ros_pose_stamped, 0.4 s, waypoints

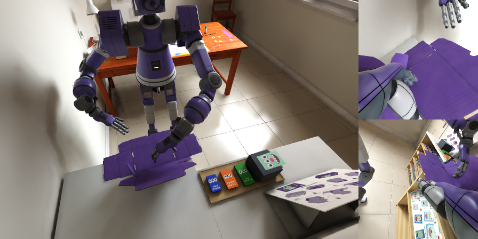R 257 -317 836, -3 -5 -100, 43 90 -6, 30, tips 55 104 74, 27 144 97, 4 153 102, -18 144 97. L 498 -27 845, 0 0 -100, -16 99 0, 96, tips 15 12 123, 21 -106 124, 4 -107 125, -12 -107 121. Base. Camera 979 -36 1644, -66 12 -75, 19 98 -1
right_pose: {position: {x: 0.2568, y: -0.3166, z: 0.8356}, orientation: {x: -0.223, y: -0.974, z: 0.029, w: 0.007}}
right_gripper: {position: 0.0297}
right_thumb: {thumb_x: 0.0551, thumb_y: 0.1037, thumb_z: 0.0740}
right_index: {index_x: 0.0269, index_y: 0.1436, index_z: 0.0966}
right_middle: {middle_x: 0.0044, middle_y: 0.1532, middle_z: 0.1020}
right_ring: {ring_x: -0.0180, ring_y: 0.1445, ring_z: 0.0971}
left_pose: {position: {x: 0.4977, y: -0.0272, z: 0.8452}, orientation: {x: 0.081, y: -0.997, z: 0.002, w: 0.000}}
left_gripper: {position: 0.0960}
left_thumb: {thumb_x: 0.0149, thumb_y: 0.0119, thumb_z: 0.1231}
left_index: {index_x: 0.0212, index_y: -0.1060, index_z: 0.1241}
left_middle: {middle_x: 0.0037, middle_y: -0.1066, middle_z: 0.1249}
left_ring: {ring_x: -0.0125, ring_y: -0.1069, ring_z: 0.1215}
base: {forward: 0.0000, left: 0.0000, turn_left: 0.000}

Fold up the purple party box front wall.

right_pose: {position: {x: 0.2440, y: -0.2616, z: 0.7892}, orientation: {x: -0.161, y: -0.986, z: -0.035, w: -0.007}}
right_gripper: {position: 0.0298}
right_thumb: {thumb_x: 0.0548, thumb_y: 0.1041, thumb_z: 0.0741}
right_index: {index_x: 0.0275, index_y: 0.1434, index_z: 0.0968}
left_pose: {position: {x: 0.4979, y: -0.0282, z: 0.8209}, orientation: {x: 0.081, y: -0.997, z: -0.001, w: 0.000}}
left_thumb: {thumb_x: 0.0147, thumb_y: 0.0119, thumb_z: 0.1233}
left_index: {index_x: 0.0213, index_y: -0.1059, index_z: 0.1243}
left_ring: {ring_x: -0.0125, ring_y: -0.1067, ring_z: 0.1215}
base: {forward: 0.0002, left: 0.0001, turn_left: 0.000}
